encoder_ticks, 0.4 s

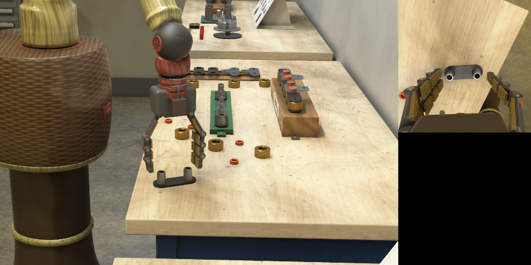R joints 40 35 30 78 1 37 15, 518 -410 51, 1 0 -100, -83 -56 -1, 97. Torso joints 328. Base. Camera 891 -1743 623, -22 92 -34, 97 23 1
2507,2449,2392,2930,2055,2464,2222,97,328,0,0,2048

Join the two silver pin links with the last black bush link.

2503,2468,2402,2924,2055,2441,2220,97,328,0,0,2048
